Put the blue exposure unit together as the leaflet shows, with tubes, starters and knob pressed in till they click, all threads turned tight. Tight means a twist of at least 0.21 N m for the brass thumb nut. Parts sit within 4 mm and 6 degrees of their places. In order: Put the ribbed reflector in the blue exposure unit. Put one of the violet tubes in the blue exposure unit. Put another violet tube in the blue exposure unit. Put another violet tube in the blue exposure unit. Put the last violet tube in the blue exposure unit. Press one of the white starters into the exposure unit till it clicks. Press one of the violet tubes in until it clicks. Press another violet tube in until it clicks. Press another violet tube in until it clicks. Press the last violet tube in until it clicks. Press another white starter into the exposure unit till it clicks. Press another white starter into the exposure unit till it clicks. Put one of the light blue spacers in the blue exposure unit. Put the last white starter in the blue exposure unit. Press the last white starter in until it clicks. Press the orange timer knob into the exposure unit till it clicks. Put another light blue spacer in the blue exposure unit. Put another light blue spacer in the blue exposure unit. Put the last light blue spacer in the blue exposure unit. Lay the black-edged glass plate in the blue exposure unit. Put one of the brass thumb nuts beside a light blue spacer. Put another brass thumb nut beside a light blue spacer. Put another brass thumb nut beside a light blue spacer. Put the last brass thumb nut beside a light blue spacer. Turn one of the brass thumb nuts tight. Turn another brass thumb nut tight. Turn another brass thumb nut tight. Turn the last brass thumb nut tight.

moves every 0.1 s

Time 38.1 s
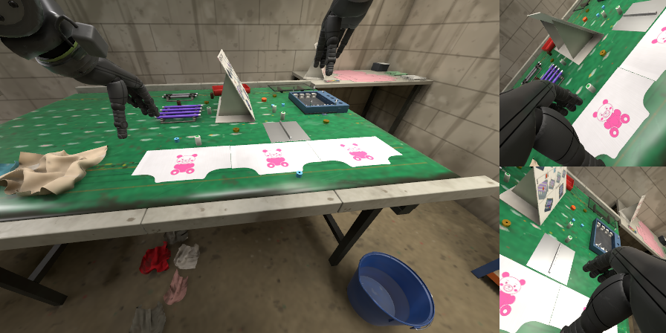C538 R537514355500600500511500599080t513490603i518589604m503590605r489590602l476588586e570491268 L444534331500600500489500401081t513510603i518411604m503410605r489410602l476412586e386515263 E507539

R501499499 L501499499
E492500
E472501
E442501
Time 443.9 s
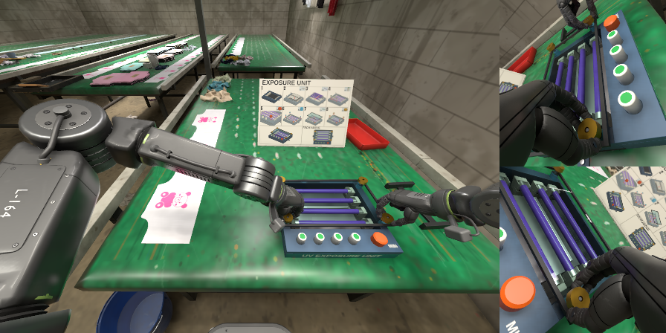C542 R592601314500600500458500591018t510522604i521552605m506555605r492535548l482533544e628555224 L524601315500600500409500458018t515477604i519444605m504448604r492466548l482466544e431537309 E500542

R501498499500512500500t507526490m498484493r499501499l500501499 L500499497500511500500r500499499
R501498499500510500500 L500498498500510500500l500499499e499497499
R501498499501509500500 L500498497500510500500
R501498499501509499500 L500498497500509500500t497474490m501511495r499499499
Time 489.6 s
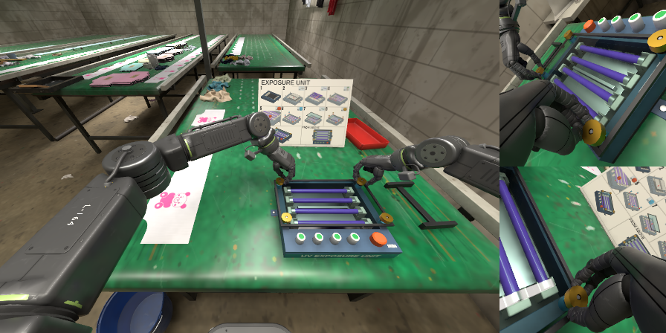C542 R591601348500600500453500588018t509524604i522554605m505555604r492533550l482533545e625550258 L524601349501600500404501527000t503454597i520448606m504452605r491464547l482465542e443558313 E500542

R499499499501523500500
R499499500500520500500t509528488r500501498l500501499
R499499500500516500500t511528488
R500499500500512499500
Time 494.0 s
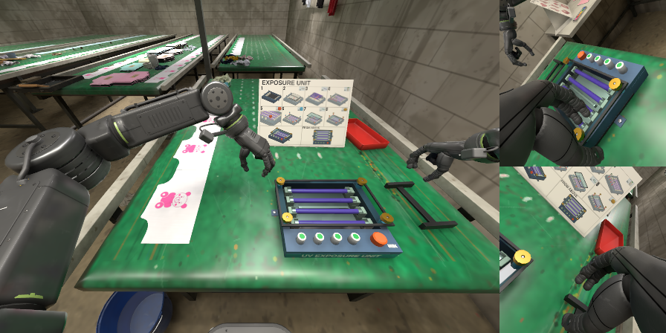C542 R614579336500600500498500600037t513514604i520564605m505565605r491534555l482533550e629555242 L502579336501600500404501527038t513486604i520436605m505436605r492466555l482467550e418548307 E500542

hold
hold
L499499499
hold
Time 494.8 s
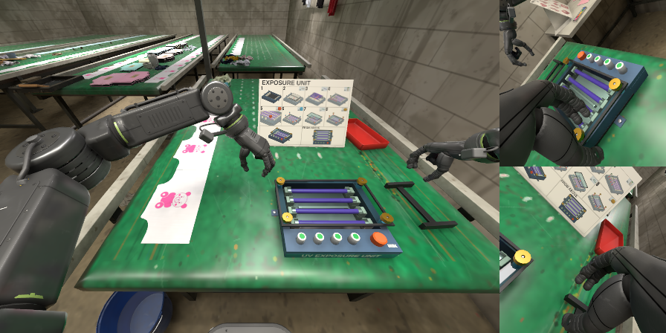C542 R614579336500600500498500600037t513514604i520564605m505565605r491534555l482533550e629555242 L502578336501600500404501527038t513486604i520436605m505436605r492466555l482467550e418547307 E500542

done
